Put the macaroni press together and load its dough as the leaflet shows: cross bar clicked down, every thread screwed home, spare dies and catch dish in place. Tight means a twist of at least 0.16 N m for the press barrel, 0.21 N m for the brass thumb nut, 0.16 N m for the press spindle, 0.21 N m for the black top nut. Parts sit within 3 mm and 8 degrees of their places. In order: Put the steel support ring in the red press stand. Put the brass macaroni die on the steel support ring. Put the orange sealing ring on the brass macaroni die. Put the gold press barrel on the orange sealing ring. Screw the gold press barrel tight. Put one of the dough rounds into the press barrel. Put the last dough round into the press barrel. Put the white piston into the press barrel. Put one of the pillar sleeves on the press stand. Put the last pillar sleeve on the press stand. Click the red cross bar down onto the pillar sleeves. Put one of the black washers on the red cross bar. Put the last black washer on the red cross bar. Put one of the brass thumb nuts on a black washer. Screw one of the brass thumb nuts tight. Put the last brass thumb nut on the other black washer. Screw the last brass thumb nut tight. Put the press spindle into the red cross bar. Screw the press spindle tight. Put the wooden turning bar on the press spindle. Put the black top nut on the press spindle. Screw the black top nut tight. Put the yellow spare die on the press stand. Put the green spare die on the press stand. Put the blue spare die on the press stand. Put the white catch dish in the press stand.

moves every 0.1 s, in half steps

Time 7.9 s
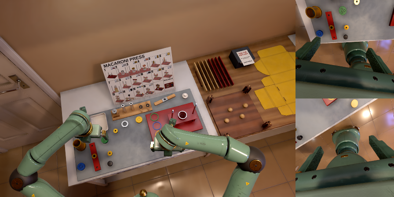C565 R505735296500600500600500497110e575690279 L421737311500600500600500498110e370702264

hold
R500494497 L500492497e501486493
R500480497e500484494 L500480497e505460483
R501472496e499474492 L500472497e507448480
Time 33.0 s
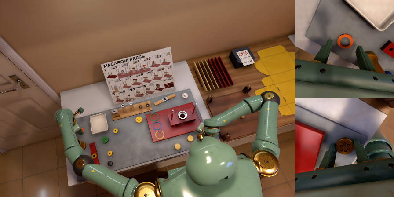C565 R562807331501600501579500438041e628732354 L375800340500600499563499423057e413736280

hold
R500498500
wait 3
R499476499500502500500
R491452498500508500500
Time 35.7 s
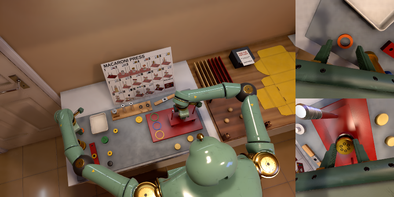C565 R531781357512599502515500401040e597718358 L375800340500600499563499423057e413736280

R501504499
R501508499
R501508499
R500504500
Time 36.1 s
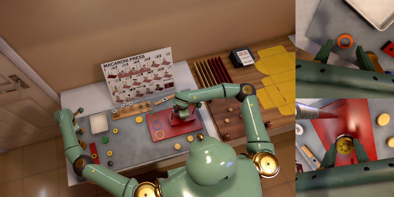C565 R531783357512599502515500401040e596719358 L375800340500600499563499422057e413736280

R499500499499500504500
R499500499498500517500
R501502499497500524500
R503502500
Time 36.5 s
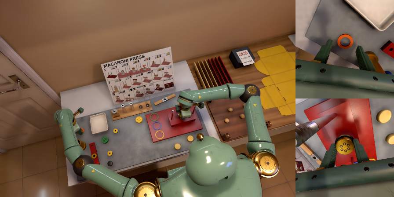C565 R531783357501600501515500401040e602722358 L375800340500600499563499422057e413736280

R501502499
R499502499500500500500
hold
hold
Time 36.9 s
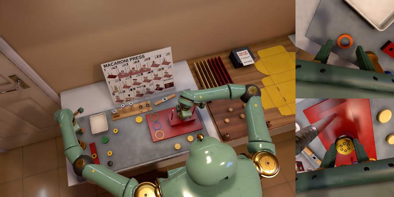C565 R531784357500600500515500401040e603723358 L375800340500600499563499423057e413736280

R500500500500500500512
hold
hold
hold
hold
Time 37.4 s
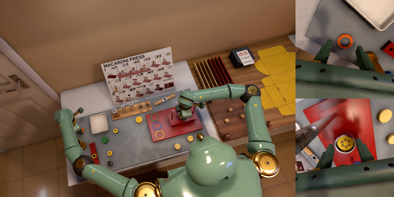C565 R531784357500600500515500401052e603723358 L375800340500600499563499423057e413736280

R504474498 L501516499e501500501
R511448499 L501532496
R534436504 L501530496
R561434506 L501522499
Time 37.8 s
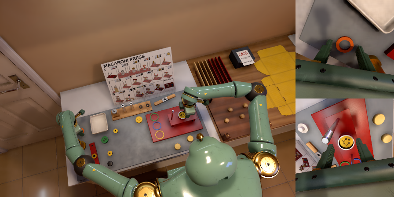C565 R536773358500600501515501401052e607718358 L375806340500600499563499423057e414738280

R580438509 L501510501
R589446512
R593454513 L501500499
R594460511499500499500 L500500497501500501477
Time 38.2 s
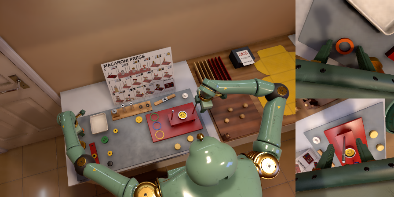C565 R553762361500600501515501401052e626711353 L375807340500600499563499422057e414739281

R597464511
R599468512
R601476512499500499500
R601484512
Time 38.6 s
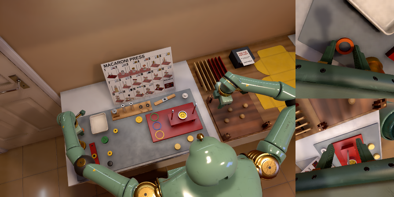C565 R577755364499600500515500401052e644709343 L375807340500600500563500422041e414739280

R601496512499500499500 L500498500499500501493
R597510514
R579530511 L501498499500500500500
R556546507 L501498499
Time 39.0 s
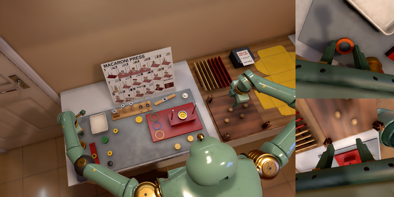C565 R596759366499600500515500401052e658713331 L375807340499600499563500422041e414739280

R531550504
R513544501
R504524498
hold
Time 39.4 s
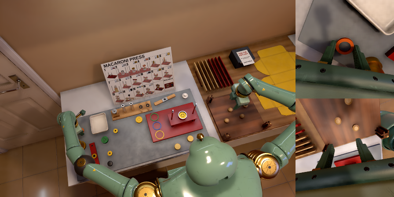C565 R599767367500600500515500401052e661717329 L375807340500600499563500422041e414739280

hold
hold
L502476504
L508454509
L521444527
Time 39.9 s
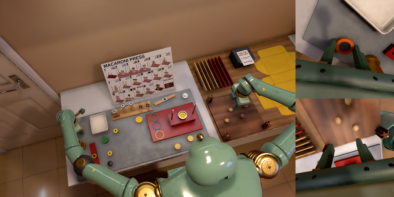C565 R599767367500600500515500401052e661717329 L376802341499600499563500423041e413737280

L538444547501500499500
L553452563
L562460568
L568464568500500497500
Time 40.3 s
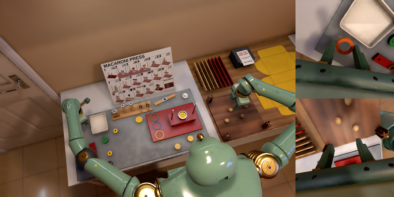C565 R599767367500600500515500401052e661717329 L387791354500600500563500423041e417733289

L572468566
L575472563501500499500e532482545
L579474559e532482539
L581476556503500497500e534486540
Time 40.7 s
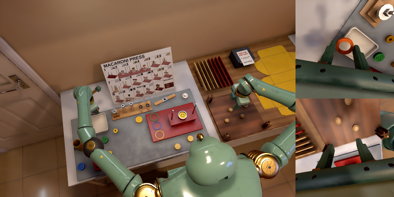C565 R599767367500600500515500401052e661717329 L403785368501600500563499423041e425729299

L587478553
L589478547
L590480543501500499500
L593482537503500497500
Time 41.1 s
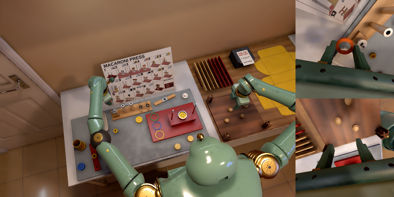C565 R599767367500600500515500401052e661717329 L423781379503600501563499423041e433727307

L597482532503500497500
L598484525
L599484521503502497500e525486520
L600486514e522484514
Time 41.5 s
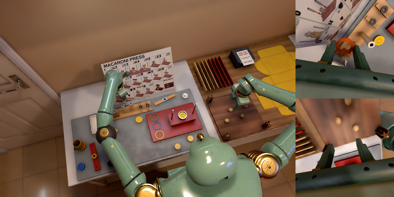C565 R599767367500600500515500401052e661717329 L445777385504600503563500422041e439725312

L601488507
L603488501500500497500
L603488495501500496500
L601490488
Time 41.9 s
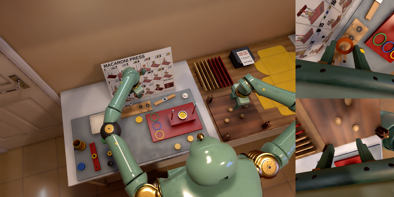C565 R599767367500600500515500401052e661717329 L468775386506600504563500422041e444722315

L599492481501500499500
L599494476501500499500
L597494471501500496500
L596496467e522482509
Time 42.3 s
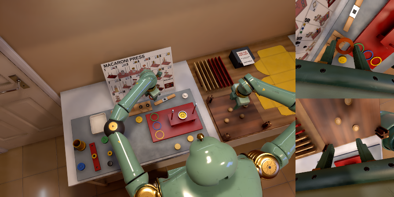C565 R599767367500600500515500401052e661717329 L490773381507600506563500422041e448720317

L595498462e526480510
L592500456501500499500e525488511
L591502452
L587504447500502497500
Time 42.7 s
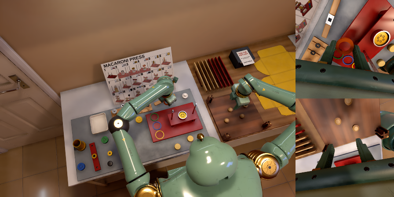C565 R599767367500600500515500401052e661717329 L511774372508599507563500423041e454717320

L583508443500502497500
L576516444
L565522448501500499500
R500500500 L543528463
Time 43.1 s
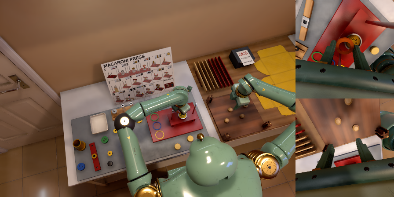C565 R599767367500600500515500401052e661717329 L528777360509599508563500422041e460716322

L520532480
L507520493
hold
hold
L500500500
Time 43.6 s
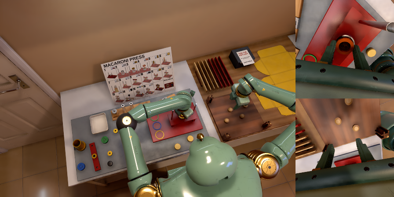C565 R599767367500600500515500401052e661717329 L530781358509599507563500422041e461718322

L501504499
L501506496
L500508497
L499508499
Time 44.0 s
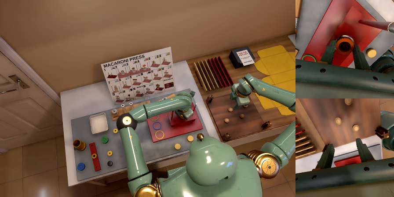C565 R599767367500600500515500401052e661717329 L531783357509599508563500422041e461719323

L500506497
L500504497
L499502499493500507500
L499500499485500516500
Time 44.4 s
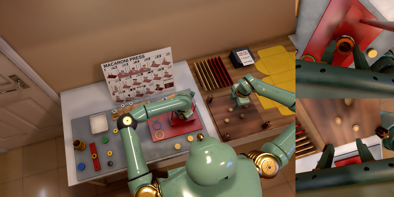C565 R599767367500600500515500401052e661717329 L530784357508599507563500422041e463719323

L500500500488500516500
hold
hold
hold
